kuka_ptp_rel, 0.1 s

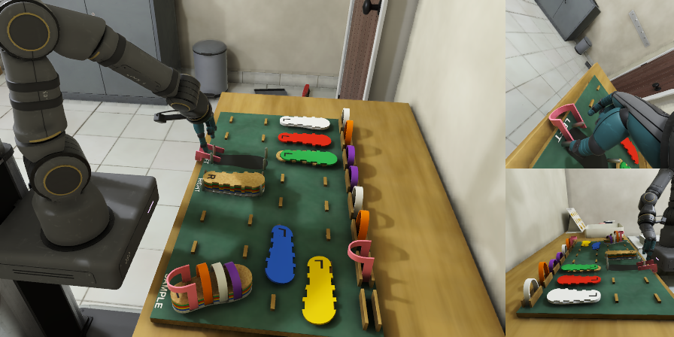R joints -38 -3 2 135 55 25 -94, 292 281 71, 15 -2 -99, 8 100 0, 34, tips 13 8 105, 13 72 105, 5 36 62. Torso joints 461. Base. Camera 488 -570 650, -8 79 -61, 99 10 1

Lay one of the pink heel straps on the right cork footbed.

GRIP(36.5)
SET_thumb({thumb_x -1.1, thumb_y 0.5, thumb_z 0.0})
